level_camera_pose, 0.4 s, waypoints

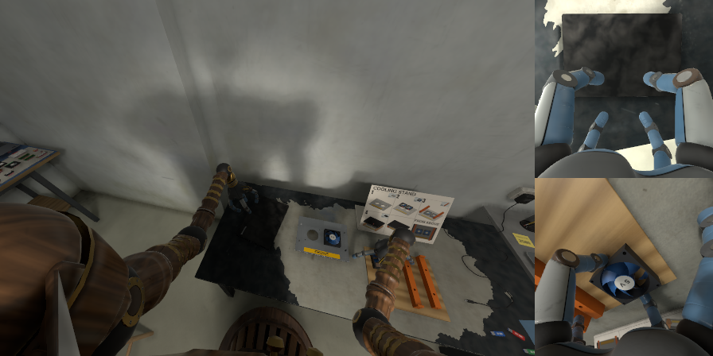R 620 1021 331, 12 99 -2, 15 0 99, 87, tips 0 -51 179, 140 0 161, 0 56 180, -140 0 161. L -126 937 634, 38 91 -18, 28 -30 -91, 100, tips 0 60 179, 59 0 179, 0 -59 179, -59 0 179. Base. Camera 1050, 0 74 68, 100 0 0
R655755333512599498515500599087t500500500i500500500m500500500r500500500 L468734408538591482528470409100t500500500i500500500m500500500r500500500 B500500500

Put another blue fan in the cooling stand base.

R655753333512599498515500599072t500511497m500492498
